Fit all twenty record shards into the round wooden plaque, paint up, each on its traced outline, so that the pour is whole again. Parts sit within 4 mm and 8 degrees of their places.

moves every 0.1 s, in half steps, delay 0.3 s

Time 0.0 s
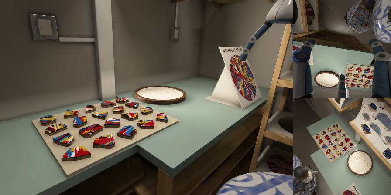C519 R589511369500600500408500461142t500418647i571541647m429541647e576434289

hold
R499500502500502500500
R498500506500506500500
R495500511502516501500
R491500516502526501500
R489500524502536501500
R484500533503548503500
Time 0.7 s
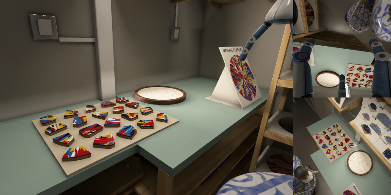C519 R589511370500600501406500467142t500418647i571541647m429541647e576434290

R480502540505556505500
R479506544503564505500
R477508550502570507500e491508539
R474512555504576509500e497508541
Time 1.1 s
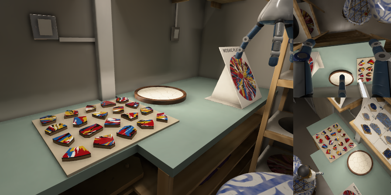C519 R585511377498600503400498501142t500418647i571541647m429541647e573434296

R474514555502582513500e496510545
R469518558500586515500e497512547
R470522560498588516500e501516548
R473522559496590520500e503518549
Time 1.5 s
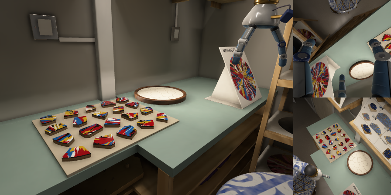C519 R579514389494600506418492557142t500418647i571541647m429541647e571437306

R471524558496590522500e507518548
R471524556493588523500e512520547
R476524554491584524500e515522544
R479524550488580526500e516522540
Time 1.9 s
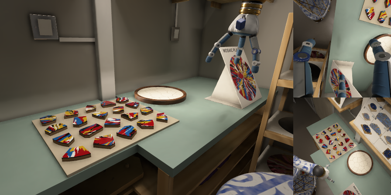C519 R572519402485599509475488596142t500418647i571541647m429541647e571441317

R480522546487576525500e517520536
R482518541487568523500e518518532
R486514535488560521500e518516526
R489512530488552520500e517514521
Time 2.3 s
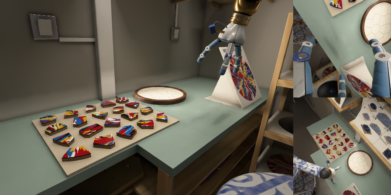C519 R567525413474596511537499593142t500418647i571541647m429541647e575446327

R493510525491542518500e514512516
R494506519494530515500e511510512
R497504512495520509500e509506507
R498502506
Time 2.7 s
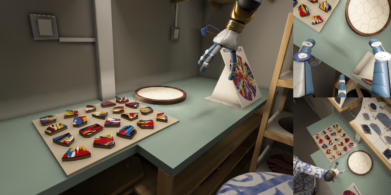C519 R564528421465593514570516570142t500418647i571541647m429541647e578449333

R499498502499502502500
hold
R501500498
hold
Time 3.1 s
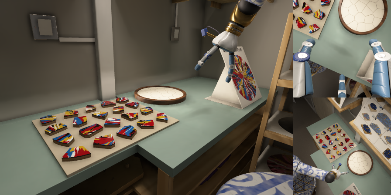C519 R563528422462591515575521563142t500418647i571541647m429541647e579450334

B501499501
B505493506
R499500502 B512484515
B519475523
